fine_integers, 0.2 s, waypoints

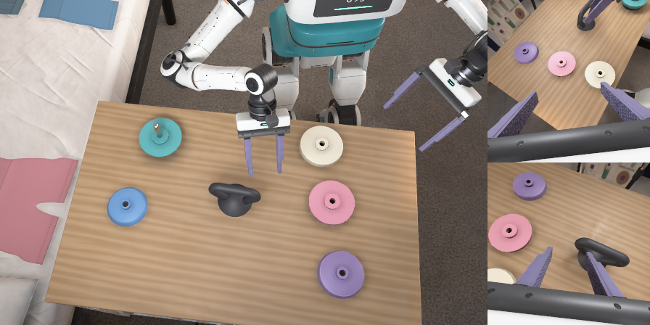R 503 -269 135, 54 1 -84, 1 -100 0, 66. L 465 88 241, 25 -52 -82, -90 -44 0, 128. Camera 920 -370 1229, -37 4 -93, 11 99 0
50346,-26927,13534,-30105,-73,-8843,6615,46515,8840,24134,23106,-14434,7277,12800

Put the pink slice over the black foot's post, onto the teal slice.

52057,-21966,11894,-29811,-1229,-8856,6615,46521,8846,24134,23089,-14425,7279,12800
